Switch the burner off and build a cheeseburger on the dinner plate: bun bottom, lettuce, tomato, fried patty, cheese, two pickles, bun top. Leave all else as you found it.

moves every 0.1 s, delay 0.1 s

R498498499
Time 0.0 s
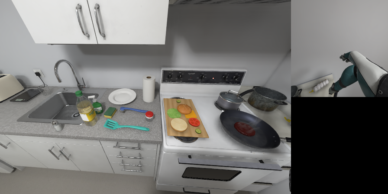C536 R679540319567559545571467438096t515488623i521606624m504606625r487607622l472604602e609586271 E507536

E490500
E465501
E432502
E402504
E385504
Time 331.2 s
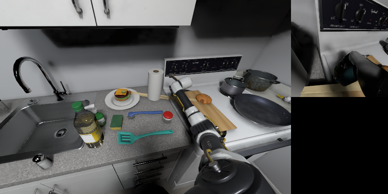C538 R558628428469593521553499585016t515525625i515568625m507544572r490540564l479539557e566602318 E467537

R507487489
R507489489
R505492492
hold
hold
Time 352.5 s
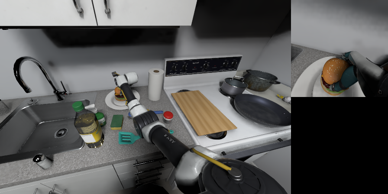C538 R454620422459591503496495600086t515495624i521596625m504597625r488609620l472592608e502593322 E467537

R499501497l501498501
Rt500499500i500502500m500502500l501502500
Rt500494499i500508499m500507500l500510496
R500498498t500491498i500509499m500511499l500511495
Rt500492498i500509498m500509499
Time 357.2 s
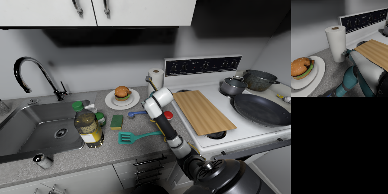C538 R507605383446575540559500580096t515469612i521624612m504624613r488625609l471621589e551626297 E467537

hold
hold
hold
R499499499
hold
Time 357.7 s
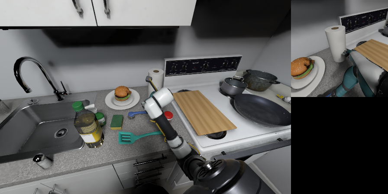C538 R507605383446575539559500580096t515469612i521624612m504624613r488625609l471621589e551626297 E467537

hold
hold
hold
hold
hold
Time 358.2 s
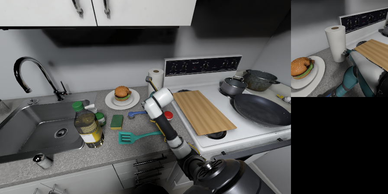C538 R507605383446575539559500581096t515469612i521624612m504624613r488625609l471621589e551626297 E467537

done
